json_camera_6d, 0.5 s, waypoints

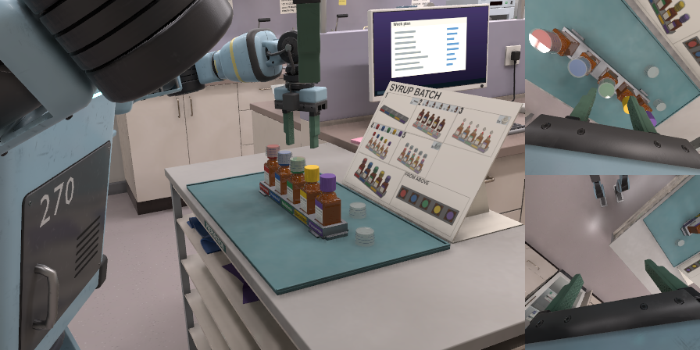R 51 -121 543, 5 95 31, 9 -31 95, 110. L 89 -77 1128, 6 95 31, 77 15 -62, 56. Base. Camera 457, -5 -95 -31
{"right": {"position": [0.051, -0.121, 0.543], "rotation": [-0.995, 0.019, 0.098, 0.087, -0.313, 0.946], "gripper": 0.110}, "left": {"position": [0.089, -0.077, 1.128], "rotation": [0.641, -0.275, 0.717, 0.765, 0.155, -0.625], "gripper": 0.056}, "base": [0.000, 0.000, 0.000]}

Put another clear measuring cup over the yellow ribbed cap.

{"right": {"position": [0.052, -0.121, 0.543], "rotation": [-0.995, 0.019, 0.098, 0.087, -0.313, 0.946], "gripper": 0.110}, "left": {"position": [0.194, -0.039, 1.097], "rotation": [0.642, -0.267, 0.719, 0.765, 0.160, -0.623], "gripper": 0.056}, "base": [0.000, 0.000, 0.000]}
